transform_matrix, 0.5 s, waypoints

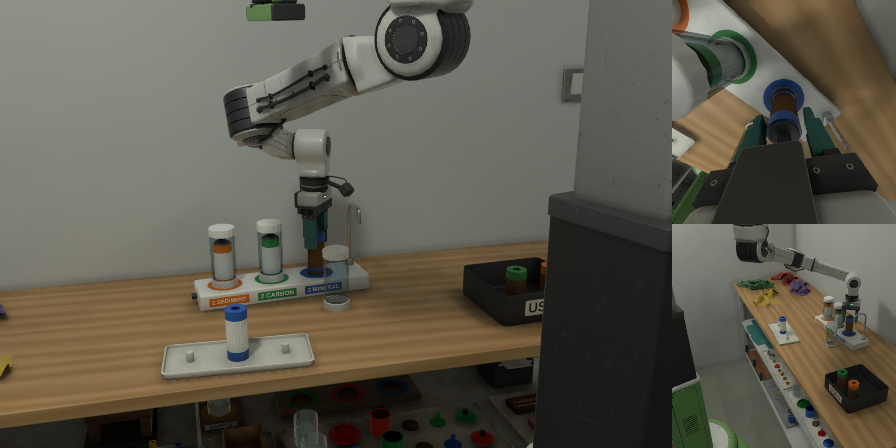R 861 -78 122, 0 0 -100, 65 -76 0, 53. Base. Camera -515 594 613, 85 -45 -28, -47 -88 -2
matrix: 0.758 0.652 -0.004 0.861 0.652 -0.758 0.001 -0.078 -0.002 -0.003 -1.000 0.122; gripper: 0.053
base: 0.000 0.000 0.000

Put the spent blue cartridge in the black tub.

matrix: 0.757 0.653 -0.002 0.861 0.653 -0.757 0.001 -0.078 0.000 -0.002 -1.000 0.122; gripper: 0.013
